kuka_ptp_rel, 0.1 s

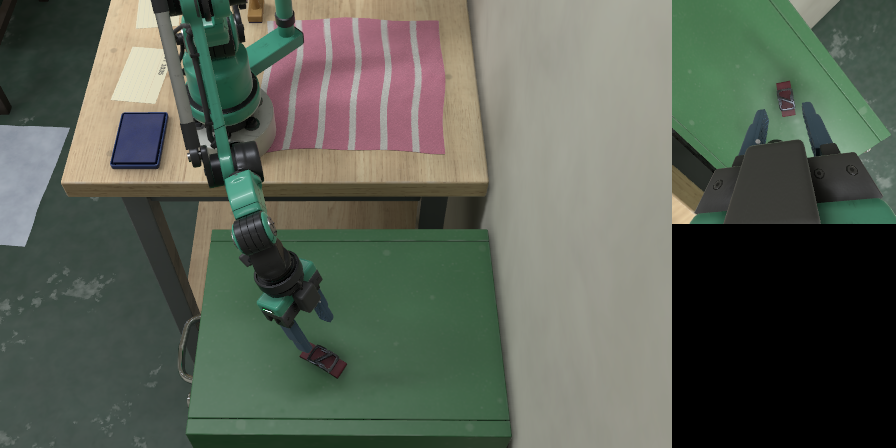R joints 30 36 143 16 75 -46, 358 -154 89, 37 10 -93, 24 -97 -1, 40. Camera 705 -420 959, -42 38 -83, 70 72 -2

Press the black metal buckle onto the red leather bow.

PTP_REL {A1 0.07, A2 -0.91, A3 -0.72, A4 0.02, A5 0.02, A6 -0.07}
